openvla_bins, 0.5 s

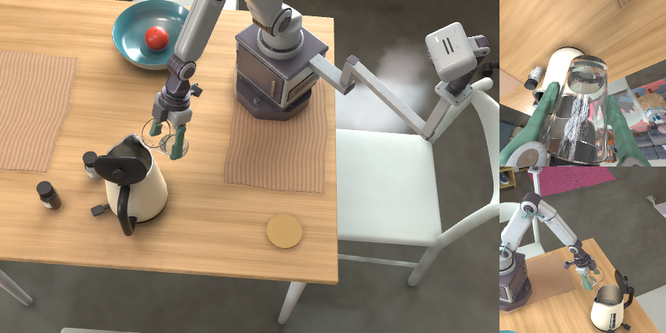R -198 -59 1296, -25 70 67, 63 64 -43, 74. Camera 1351, 5 -48 -88

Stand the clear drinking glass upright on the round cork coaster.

145 142 123 113 105 126 153
